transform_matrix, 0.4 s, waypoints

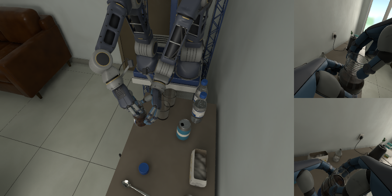R 695 -25 297, -23 36 -91, 85 53 0, 35, tips 12 15 104, 20 62 105, 3 63 105, -8 37 47. L 685 -16 250, 57 -64 -52, -74 -68 3, 81, tips 13 8 104, 18 -87 105, 3 -87 105, -11 -87 102. Camera 1054 145 804, -62 -22 -76, -27 96 -6
right matrix: -0.482 0.846 -0.226 0.695 0.768 0.533 0.357 -0.025 0.422 -0.001 -0.906 0.297; gripper: 0.035; thumb: 0.012 0.015 0.104; index: 0.020 0.062 0.105; middle: 0.003 0.063 0.105; ring: -0.008 0.037 0.047
left matrix: 0.366 -0.736 0.570 0.685 -0.364 -0.677 -0.640 -0.016 0.857 0.027 -0.515 0.250; gripper: 0.081; thumb: 0.013 0.008 0.104; index: 0.018 -0.087 0.105; middle: 0.003 -0.087 0.105; ring: -0.011 -0.087 0.102

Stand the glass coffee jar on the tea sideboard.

right matrix: -0.476 0.849 -0.228 0.695 0.767 0.528 0.364 -0.025 0.430 -0.002 -0.903 0.297; gripper: 0.020; thumb: 0.015 0.052 0.090; index: 0.018 0.044 0.100; middle: 0.005 0.043 0.097
left matrix: 0.364 -0.736 0.571 0.698 -0.364 -0.677 -0.640 -0.030 0.857 0.026 -0.514 0.238
